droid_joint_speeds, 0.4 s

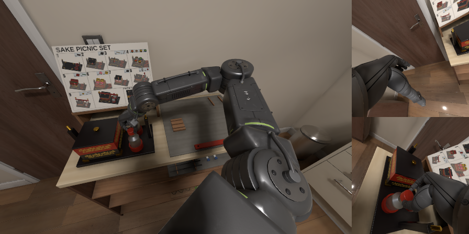R joints 107 56 -106 124 72 -54 46, 481 -135 953, -1 1 -100, 86 50 -1, 14, tips 13 21 104, 12 57 105, 6 38 52, -9 36 47, -19 35 43. L joints 8 118 19 114 108 -70 32, 429 342 1162, 0 0 -100, -100 0 0, 81, tips 13 10 103, 18 -89 104, 3 -90 105, -11 -90 102, -24 -88 86. Torso joints 652. Base. Head -42 43. Camera 114 -56 1328, 54 -50 -68, -67 -74 0

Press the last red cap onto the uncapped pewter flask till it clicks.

[-0.03, 0.00, -0.01, 0.00, -0.05, 0.02, 0.01, 0.99, 0.000, 0.000, 0.000, 0.000, 0.000, 0.000, 0.000, 0.000, 0.000, 0.000, 0.000, 0.000, 0.000, 0.000, 0.000, 0.00, 0.00, 0.00, 0.00, 0.00, 0.00, 0.00, 0.00, 0.000, 0.000, 0.000, 0.000, 0.000, 0.000, 0.000, 0.000, 0.000, 0.000, 0.000, 0.000, 0.000, 0.000, 0.000, 0.000, 0.000, 0.000, 0.000, 0.00, 0.00]
